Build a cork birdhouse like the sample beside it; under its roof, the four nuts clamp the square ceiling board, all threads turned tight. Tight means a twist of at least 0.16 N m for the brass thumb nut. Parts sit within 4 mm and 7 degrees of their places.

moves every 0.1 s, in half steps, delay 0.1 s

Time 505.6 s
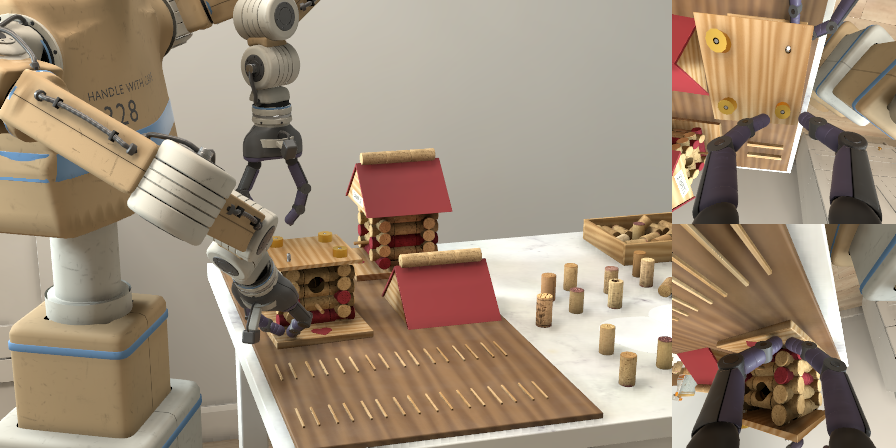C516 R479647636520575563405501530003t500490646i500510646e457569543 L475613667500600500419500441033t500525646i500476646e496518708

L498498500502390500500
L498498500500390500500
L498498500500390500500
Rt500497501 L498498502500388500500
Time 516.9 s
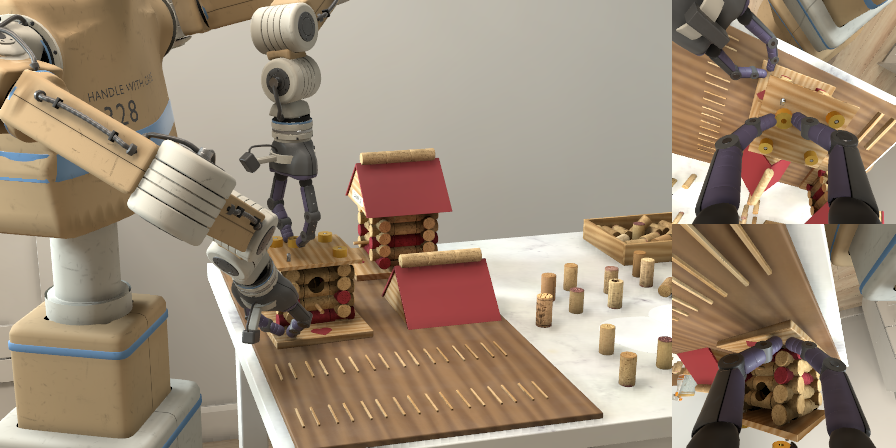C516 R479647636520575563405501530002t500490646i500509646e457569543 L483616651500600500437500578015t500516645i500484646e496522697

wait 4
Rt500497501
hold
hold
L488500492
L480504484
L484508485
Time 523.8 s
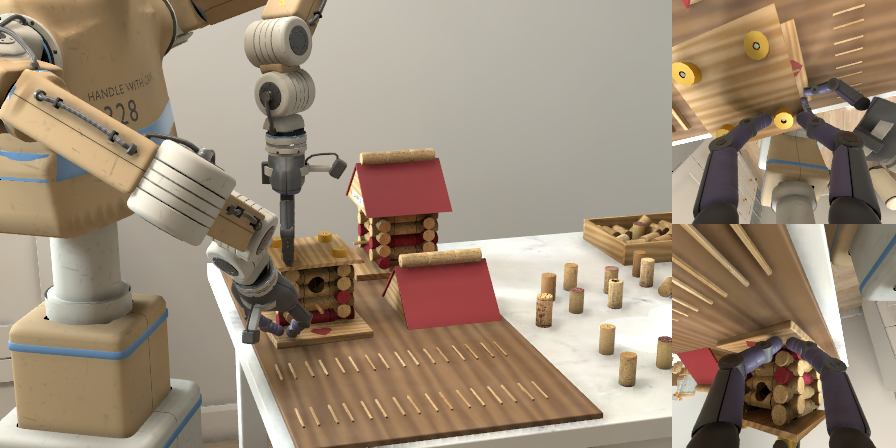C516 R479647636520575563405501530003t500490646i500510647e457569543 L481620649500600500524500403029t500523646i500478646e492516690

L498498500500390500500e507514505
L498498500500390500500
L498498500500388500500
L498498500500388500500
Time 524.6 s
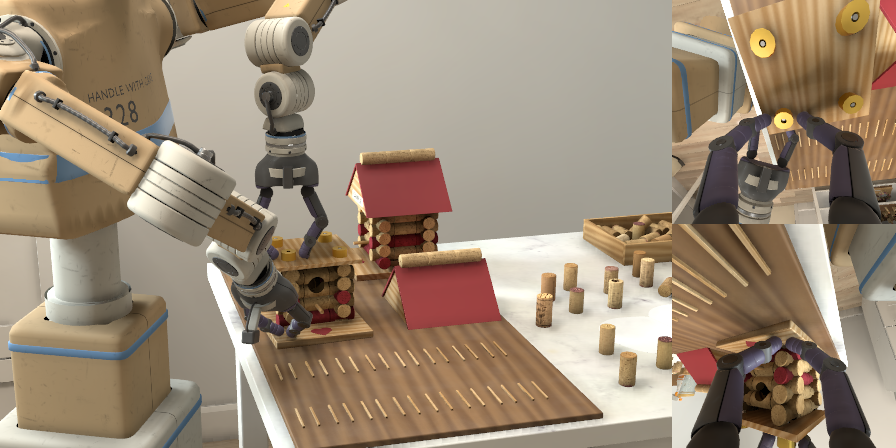C516 R479647636520575563405501530003t500489646i500510646e457569543 L481620649500600500596500529029t500523646i500478646e495523693

L498498500500388500500
Ri500501501 L498498500500388500500
L498498502500388500500
L498500500500388500500e505514503
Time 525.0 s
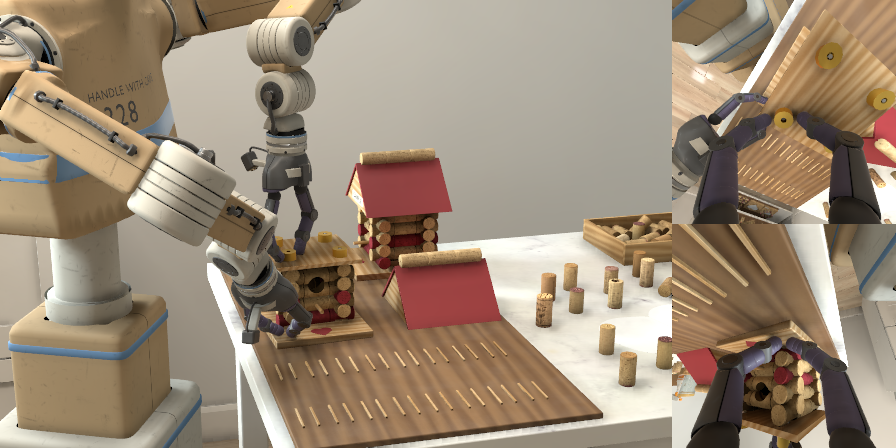C516 R479647636520575563405501530004t500489646i500510646e457569543 L481620649500600500543501590029t500523646i500478646e496526694

L498498500500390500500
L498498500500390500500e500498500
L498498500500390500500e497492497
L498498500500396500500
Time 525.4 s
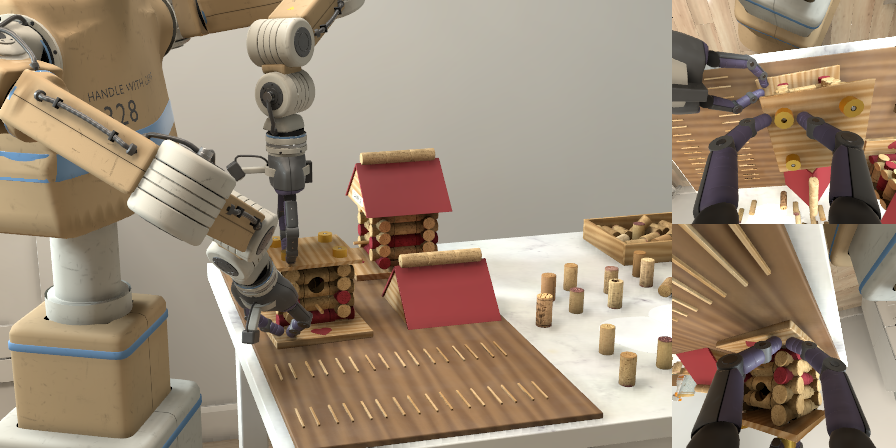C516 R479647636520575563405500530004t500489646i500510647e457569543 L481620648500600500464500593029t500523646i500478646e496526693

L498498502500434500500
L498498502500474500500
hold
hold
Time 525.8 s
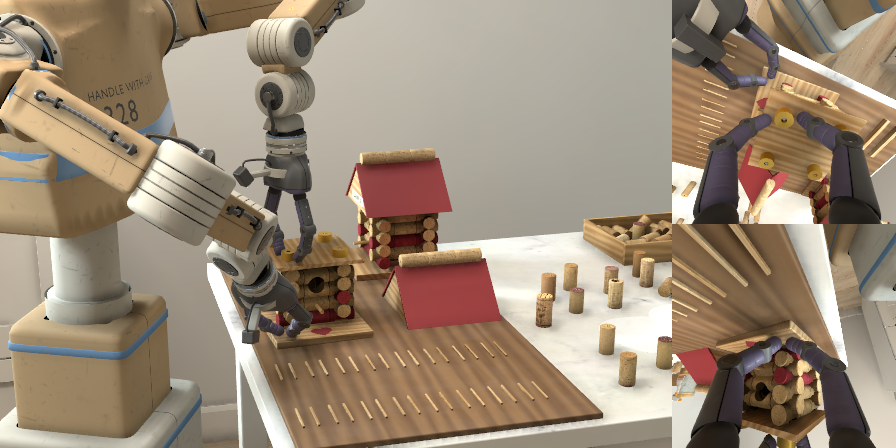C516 R479647636520575563405500530004t500489646i500510647e457569543 L481620649500600500438500579029t500523646i500478646e497527694

Lt500494500i500504501
L498496502
L498496502500502500500t500494499i500504500
Ri500502501 Lt500494500i500506500
Rt500498502 L498498500t500499500i500506500
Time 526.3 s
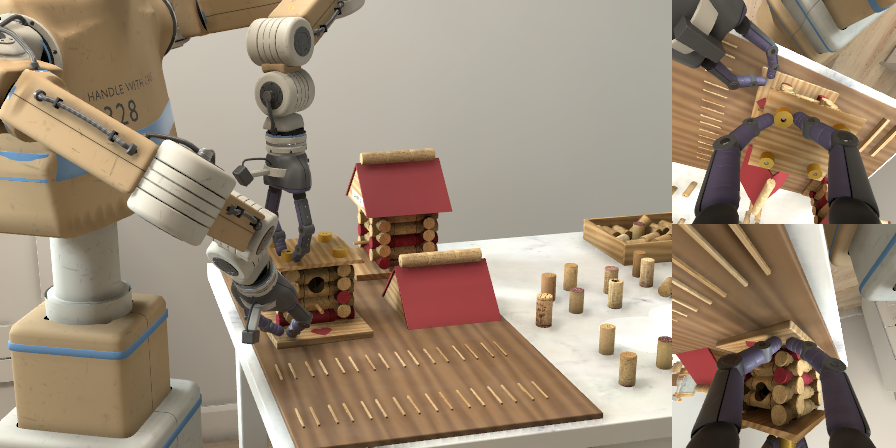C516 R479647636520575563405500530004t500489646i500510647e457569543 L481620649500600500439500579020t500518646i500481647e497527694

L498498500500508500500t500497499i500504499
L498498500500546500500t500492496i500511495
Ri500502500 L498500500500588500500t500487494i500517492e498488498
Rt500497501 L498498502500606500500t500486494i500519492
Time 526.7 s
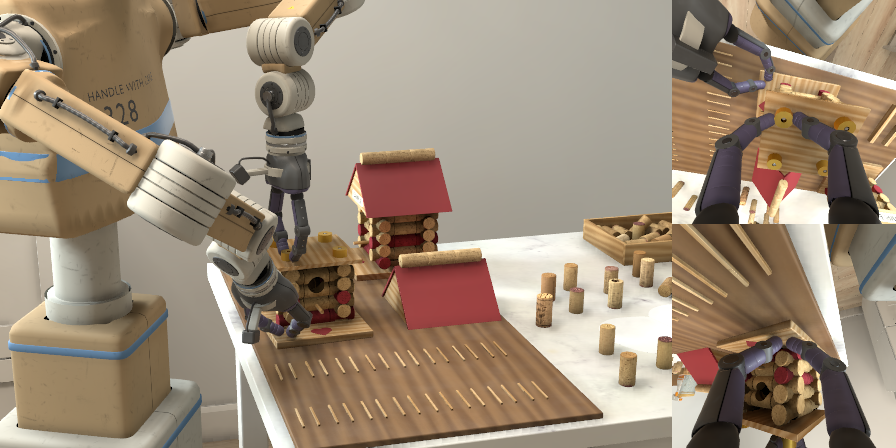C516 R479647636520575563405501530003t500490646i500510647e457569543 L481620649500600500468500595016t500516646i500483646e496526693

L498498502500610500500
Ri500501500 L498498500500612500500e495484495
Ri500499500 L498496500500614500500
Rt500496501 L498496500500614500500
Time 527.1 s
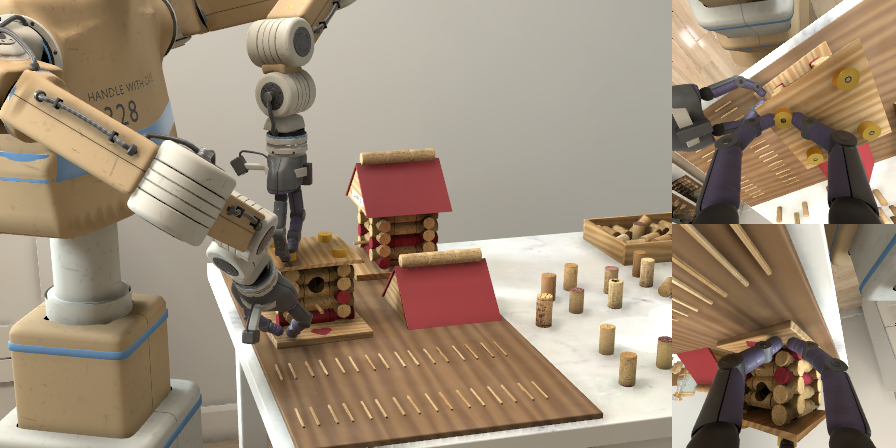C516 R479647636520575563405501530004t500490646i500511646e457569543 L481620649500600500547500588016t500516646i500484646e495523692

L497498503500610500500
L497498503500612500500e492480493
Rt500497502 L498498502500612500500
L498498502500614500500
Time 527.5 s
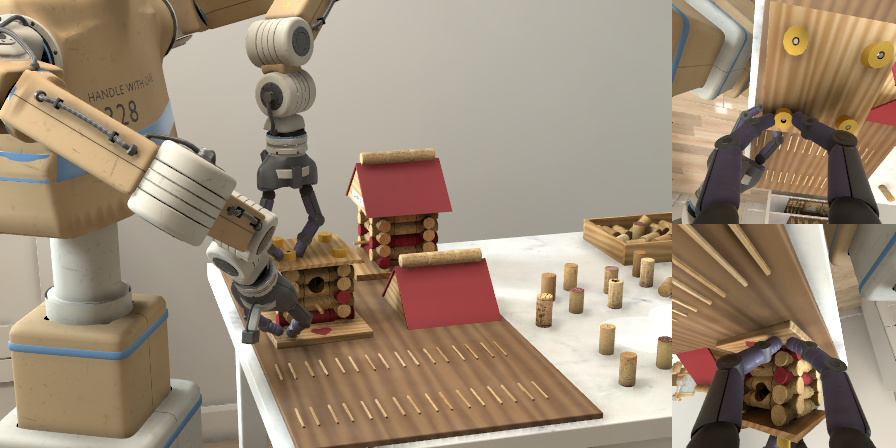C516 R479647636520575563405500530004t500489646i500510646e457569543 L481621649499600500597501526016t500516646i500484646e494519691

L498498502500612500500
L498498502500610500500
L498498502500610498500e492484493
L498498502498612498500
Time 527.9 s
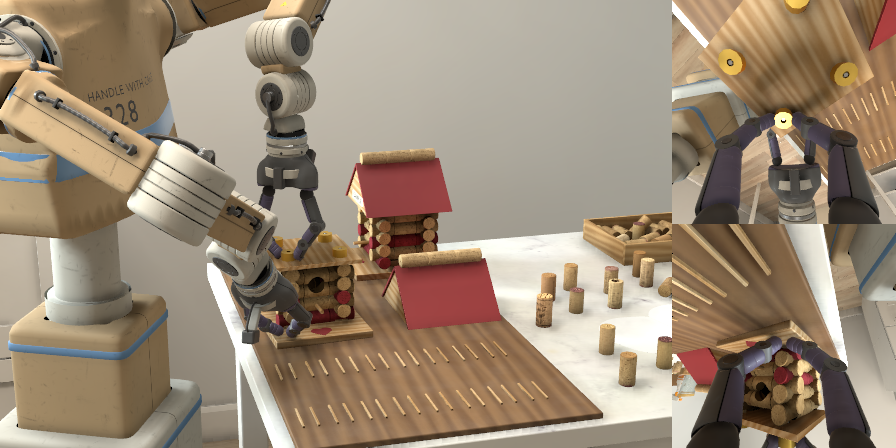C516 R479647636520575563405501530004t500490646i500510647e457569543 L481621648500600500585500447016t500516646i500484646e492517690

L498498502500612500500e490482492
L498498502500612500500
L498498502500610500500
L498498502500612500500
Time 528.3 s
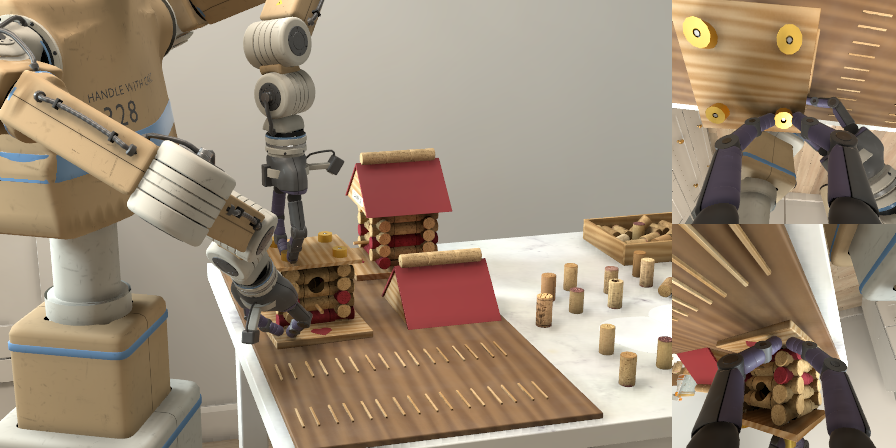C516 R479647636520575563405501530004t500490646i500510647e457569543 L481621648500600500519500402016t500516646i500484646e490513688

L498498502500612500500e490482490
Rt500497501 L498498502500612500500
L498498502500612500500
L500498502498612500500
